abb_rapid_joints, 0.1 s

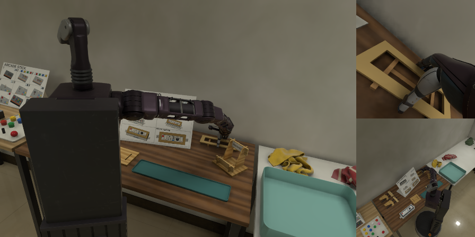R joints 47 79 -92 42 160 -25 -49, 367 -668 17, 6 5 -100, 88 -47 2, 81, tips 13 -14 102, 17 88 105, 4 85 105, -10 85 102, -23 80 90. Torso joints 735. Base. Camera -726 -153 722, 88 -20 -44, -19 -98 7
MoveAbsJ [46.6,79.4,-91.7,42.2,159.7,-24.5,-48.7], vmax, fine, tool0;
g_MoveTo 80.6;
Set_thumb [12.9,-14.0,101.5];
Set_index [17.3,88.0,104.6];
Set_middle [3.5,85.4,104.9];
Set_ring [-10.3,85.1,101.8];
Set_little [-23.0,80.5,89.6];
Set_torso [735.1];
Set_base [0.0,0.0,0.0];

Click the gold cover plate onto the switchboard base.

MoveAbsJ [46.4,79.2,-91.6,42.0,160.0,-24.6,-49.0], vmax, fine, tool0;
g_MoveTo 70.7;
Set_thumb [12.9,8.2,106.7];
Set_index [17.3,80.4,106.6];
Set_middle [3.5,80.8,105.4];
Set_ring [-10.3,83.5,102.3];
Set_little [-23.2,81.6,89.9];
Set_base [-0.1,0.2,0.0];
